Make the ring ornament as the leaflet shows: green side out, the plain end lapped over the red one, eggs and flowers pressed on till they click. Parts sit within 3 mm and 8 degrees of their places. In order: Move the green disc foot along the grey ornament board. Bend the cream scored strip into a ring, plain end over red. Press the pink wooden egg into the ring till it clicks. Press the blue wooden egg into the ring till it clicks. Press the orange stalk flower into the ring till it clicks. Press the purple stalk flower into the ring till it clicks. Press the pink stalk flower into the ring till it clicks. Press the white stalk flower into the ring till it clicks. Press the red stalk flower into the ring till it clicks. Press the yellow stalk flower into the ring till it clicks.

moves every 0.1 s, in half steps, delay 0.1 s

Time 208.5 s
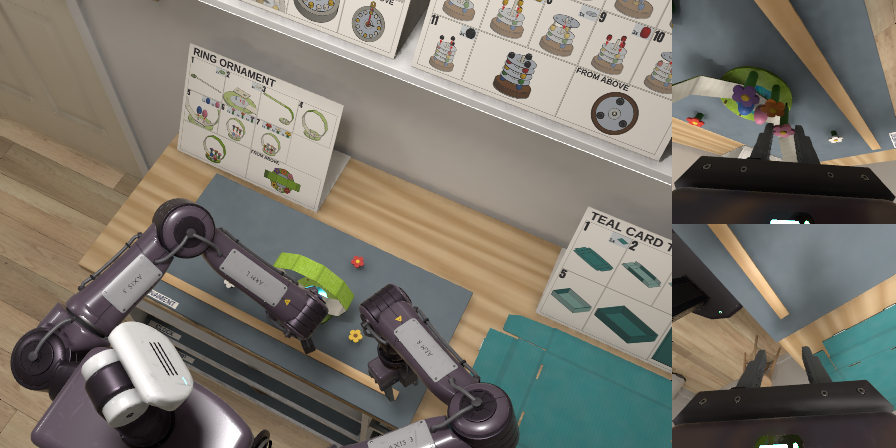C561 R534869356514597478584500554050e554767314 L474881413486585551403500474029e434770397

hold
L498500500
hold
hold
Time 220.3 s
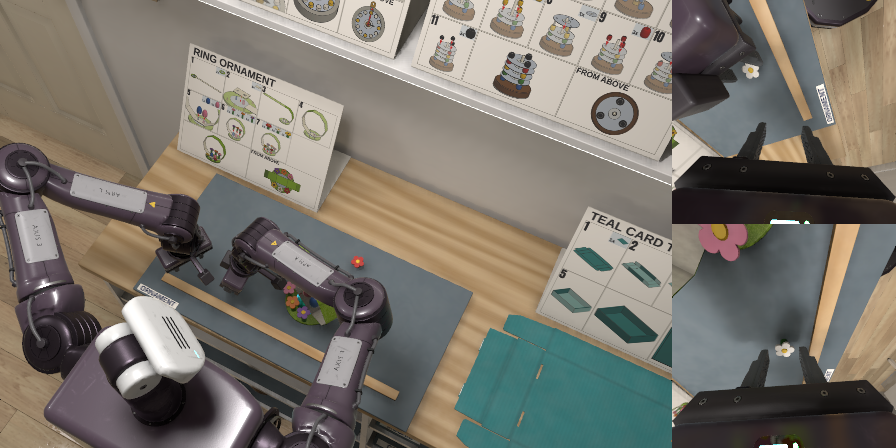C561 R439887427469594513461500408042e512795369 L416869431487597522416500447050e363762419

R494516500
hold
hold
hold
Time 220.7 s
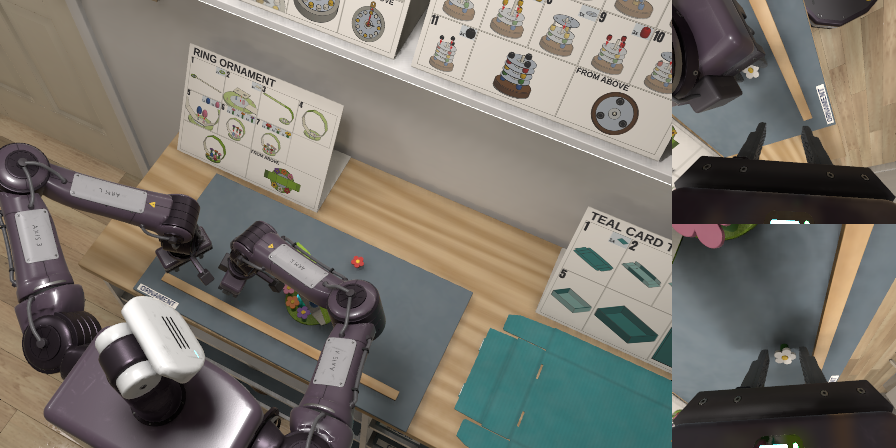C561 R438891427469594513461500408042e509798369 L416869431487597522415500447050e363762419

R502498498500500500460
R500498498500500500460
R500498496500500500460
R500498496500500500463
hold
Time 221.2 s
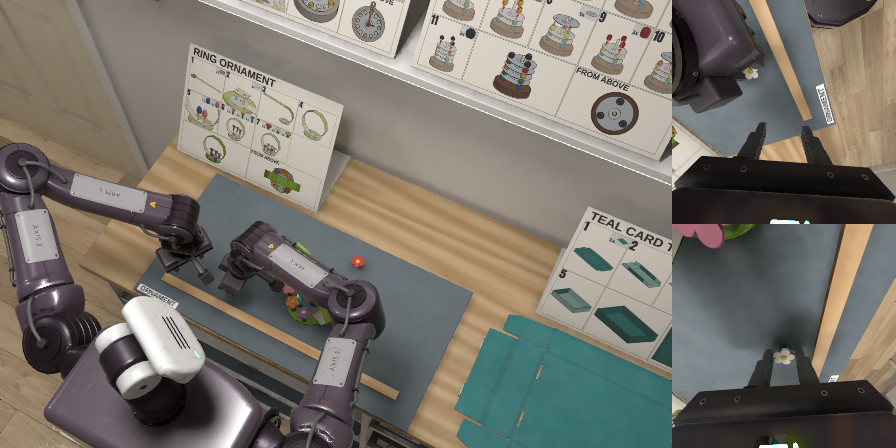C561 R438891427469594513461500408029e509798369 L416869431487597522415500447050e363762419

hold
R500496498
R500482498
R502466496
R504444496
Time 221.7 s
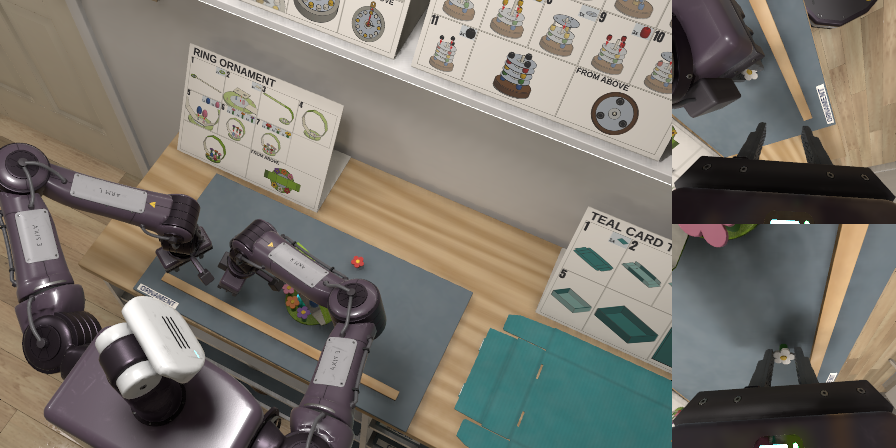C561 R438889427469594513461500408029e510797369 L416869431487597522416500447050e363762419

R506424494500498500500e518456499
R519402489500494500500e530444494
R537388485500490500500e543438489
R558388496500486500500e545436483
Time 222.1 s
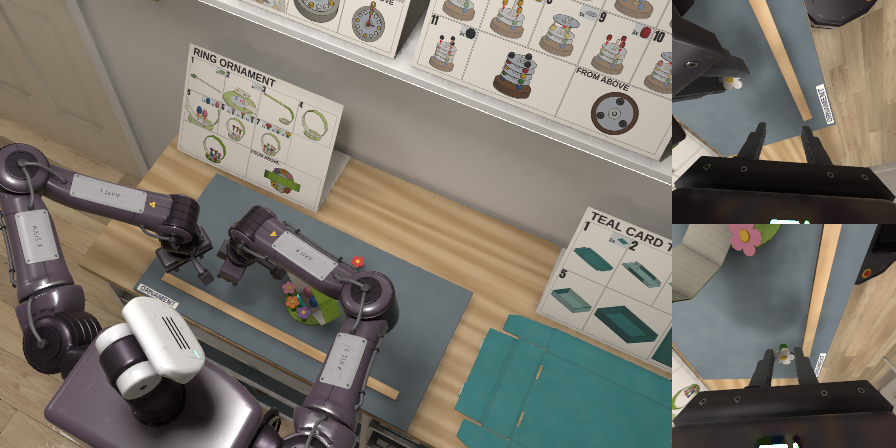C561 R441871426468594513463500407029e515788369 L416869431487597522416501447050e363763419

R575398513500482500500e537436481
R592420533498482500500
R603442550498482500500
R610470556500480500500
